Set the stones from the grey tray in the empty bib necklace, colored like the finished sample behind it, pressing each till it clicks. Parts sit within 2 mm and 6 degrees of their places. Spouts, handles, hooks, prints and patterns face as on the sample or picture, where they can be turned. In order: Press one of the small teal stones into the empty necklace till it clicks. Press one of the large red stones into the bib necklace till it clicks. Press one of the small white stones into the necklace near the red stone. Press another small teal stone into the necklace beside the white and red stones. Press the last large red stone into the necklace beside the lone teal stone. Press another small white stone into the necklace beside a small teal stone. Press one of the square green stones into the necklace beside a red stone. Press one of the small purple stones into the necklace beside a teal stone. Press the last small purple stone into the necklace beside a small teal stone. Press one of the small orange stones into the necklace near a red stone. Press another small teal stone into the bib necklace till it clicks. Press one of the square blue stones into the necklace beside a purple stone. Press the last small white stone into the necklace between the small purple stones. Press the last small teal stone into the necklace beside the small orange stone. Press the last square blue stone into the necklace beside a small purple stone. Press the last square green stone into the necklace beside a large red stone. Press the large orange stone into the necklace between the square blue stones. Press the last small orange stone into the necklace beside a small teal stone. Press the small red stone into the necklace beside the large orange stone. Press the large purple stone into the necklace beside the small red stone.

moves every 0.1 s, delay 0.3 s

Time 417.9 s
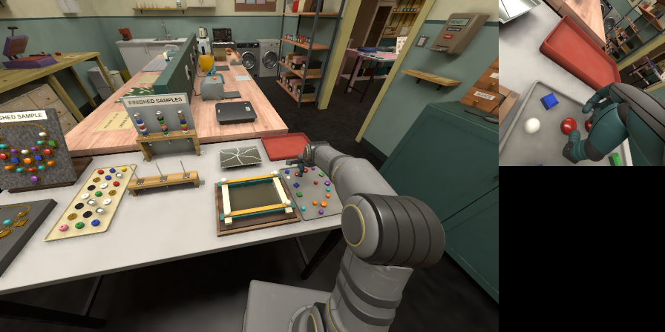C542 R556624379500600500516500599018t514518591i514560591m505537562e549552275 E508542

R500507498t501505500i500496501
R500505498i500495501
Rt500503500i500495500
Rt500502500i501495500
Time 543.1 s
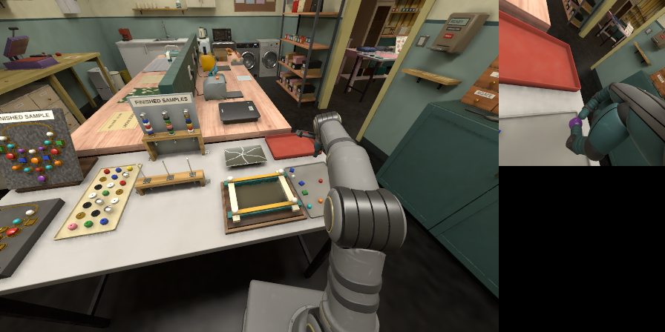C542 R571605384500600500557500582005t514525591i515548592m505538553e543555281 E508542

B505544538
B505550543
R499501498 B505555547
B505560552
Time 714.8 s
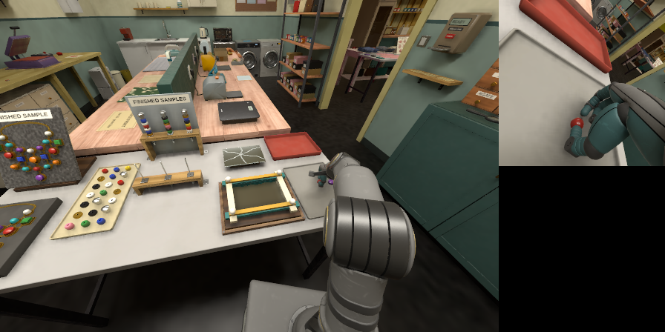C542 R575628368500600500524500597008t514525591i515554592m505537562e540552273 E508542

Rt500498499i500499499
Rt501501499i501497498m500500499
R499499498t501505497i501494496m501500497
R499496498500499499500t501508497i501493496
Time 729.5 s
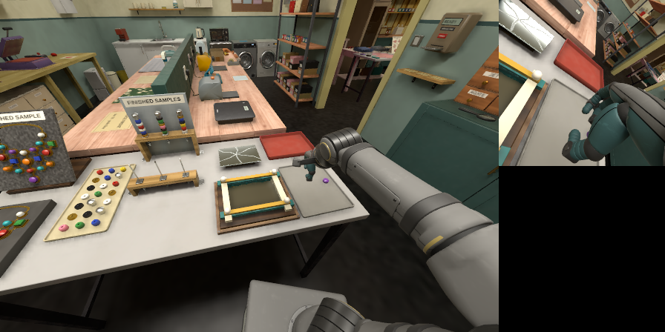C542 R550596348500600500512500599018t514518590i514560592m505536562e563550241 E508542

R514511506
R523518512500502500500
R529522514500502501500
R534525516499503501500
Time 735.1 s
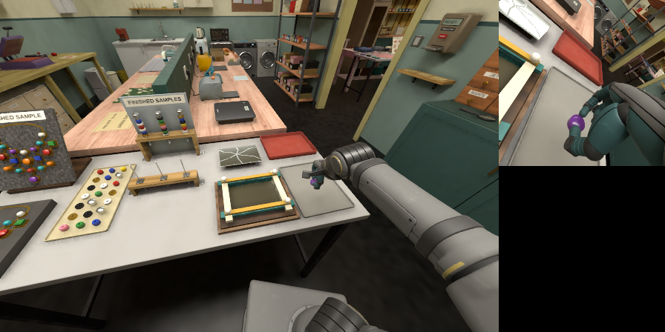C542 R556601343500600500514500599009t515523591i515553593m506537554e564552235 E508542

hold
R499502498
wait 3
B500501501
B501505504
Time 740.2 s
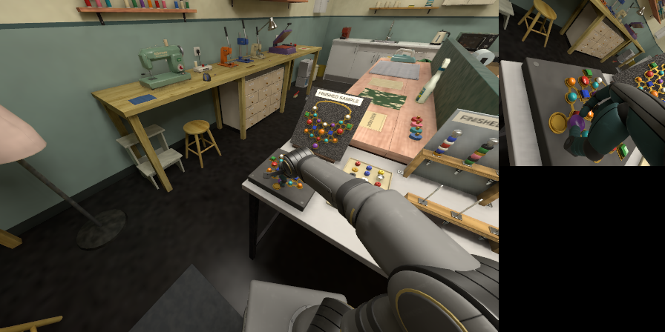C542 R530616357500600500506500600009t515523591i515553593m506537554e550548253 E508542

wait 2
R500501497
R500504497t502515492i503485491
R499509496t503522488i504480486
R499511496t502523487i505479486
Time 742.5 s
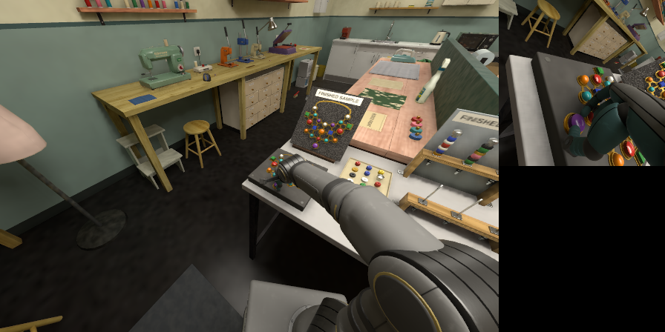C542 R530621357500600500505500600011t516522591i515553591m506538553e547548255 E508542

R531482497t498493501i499509500m500500505
R541482497t498496500m500500505
R548484497m500500505
R550485497t499500499m500499504
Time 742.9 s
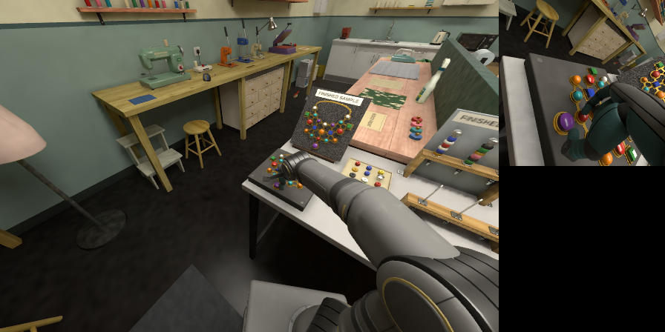C542 R534616357500600500505500600022t515515591i514562592m506538555e550548253 E508542

R548486497m500499503
R544486497
R536489497m500500501
R527491496
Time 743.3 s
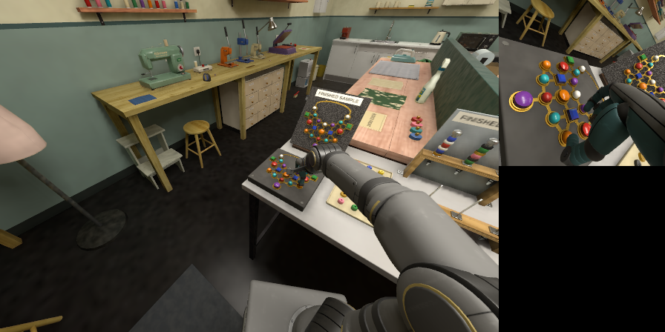C542 R552610357500600500505500600026t513513591i514565591m506537561e553548251 E508542

R515495496
R506498496
hold
hold
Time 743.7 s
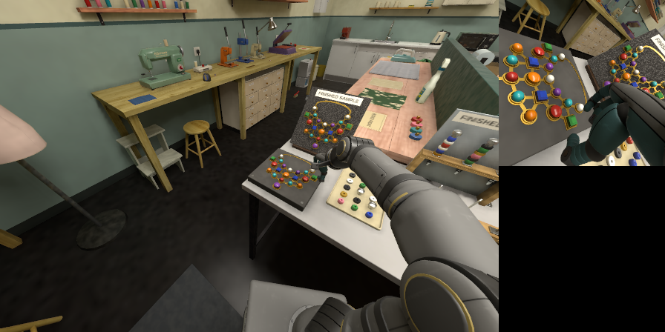C542 R566605357500600500505500600025t513513590i514565591m506537562e553548251 E508542

hold
hold
R499501497
R499501498
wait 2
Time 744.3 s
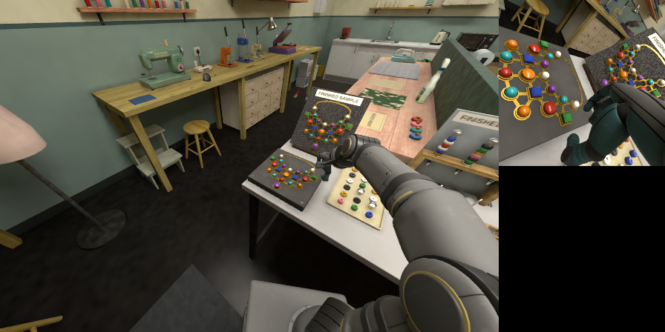C542 R567605357500600500505500600025t513513590i514565591m506537562e553548251 E508542

hold
hold
hold
hold
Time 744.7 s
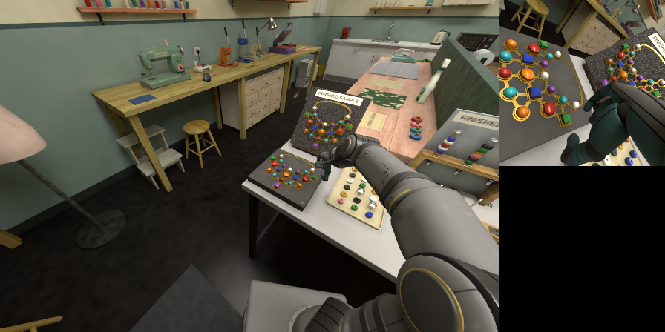C542 R567605358500600500505500600025t513513590i514565591m506537562e553548252 E508542

hold
hold
hold
hold
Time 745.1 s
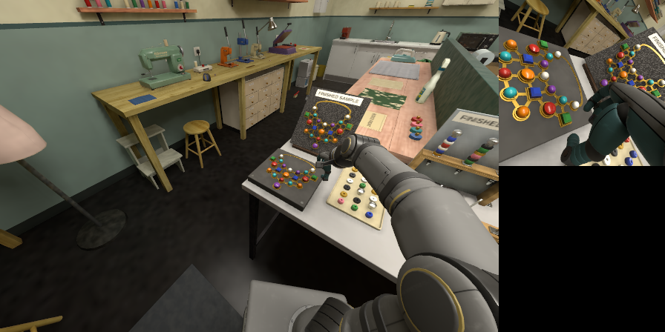C542 R567605358500600500505500600025t513513590i514565591m506537562e553548252 E508542

hold
hold
hold
hold
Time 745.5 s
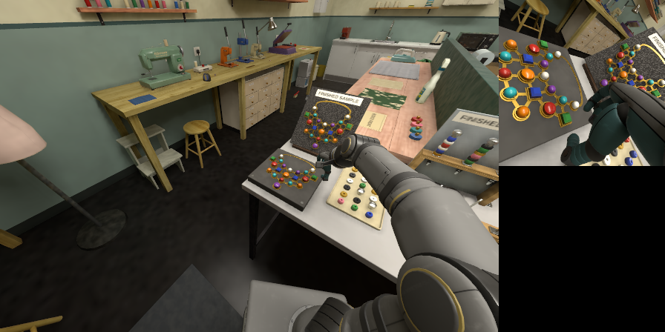C542 R567605358500600500505500600025t513513590i514565591m506537562e553548252 E508542

done
